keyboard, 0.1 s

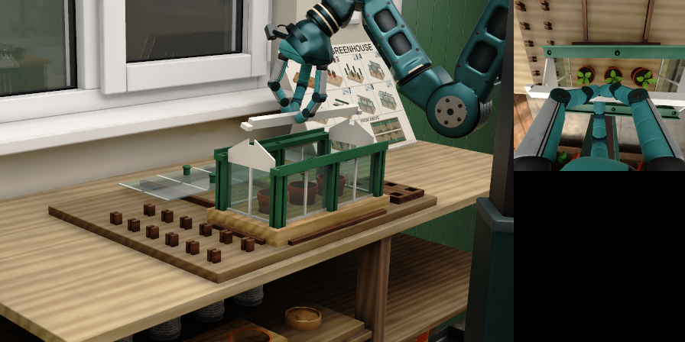R 70 263 1432, -19 98 6, 94 17 29, 7, tips 0 -8 150, 7 4 150, -17 10 153. Base. Camera 1380, 1 25 97, 100 -3 0

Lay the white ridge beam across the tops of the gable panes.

> d1 f1 s1 x7
